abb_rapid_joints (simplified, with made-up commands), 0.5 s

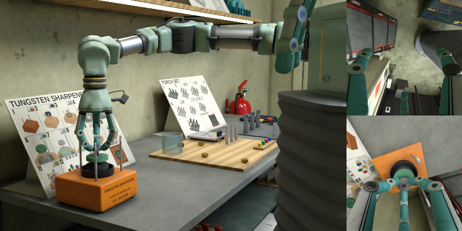R joints 95 29 -107 62 -107 94 92, 627 -255 154, 0 0 -100, -1 100 0, 26, tips 0 -21 146, 18 10 146, -18 10 146. L joints -11 124 28 118 -87 104 -84, 346 358 387, 0 0 -100, 0 -100 0, 142, tips 0 82 147, 71 -41 147, -71 -41 147. Torso joints 455. Base. Camera 604 796 397, -17 -97 -16, -99 17 0
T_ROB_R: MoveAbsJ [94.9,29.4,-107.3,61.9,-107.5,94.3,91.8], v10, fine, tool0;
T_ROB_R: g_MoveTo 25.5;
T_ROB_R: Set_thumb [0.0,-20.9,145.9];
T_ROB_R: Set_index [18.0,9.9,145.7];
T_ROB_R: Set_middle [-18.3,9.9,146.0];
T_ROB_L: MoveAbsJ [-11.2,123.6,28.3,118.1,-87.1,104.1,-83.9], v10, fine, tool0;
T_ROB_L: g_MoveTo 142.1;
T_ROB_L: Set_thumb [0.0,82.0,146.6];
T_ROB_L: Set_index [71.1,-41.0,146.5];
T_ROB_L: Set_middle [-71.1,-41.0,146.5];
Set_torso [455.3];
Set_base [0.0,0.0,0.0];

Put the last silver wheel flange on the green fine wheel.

T_ROB_R: MoveAbsJ [93.5,29.4,-107.1,61.9,-107.8,92.9,92.4], v20, fine, tool0;
T_ROB_R: g_MoveTo 10.7;
T_ROB_R: Set_thumb [0.0,-12.2,142.7];
T_ROB_R: Set_index [8.6,4.6,141.7];
T_ROB_R: Set_middle [-7.6,3.0,141.0];
Set_base [0.0,0.1,0.0];
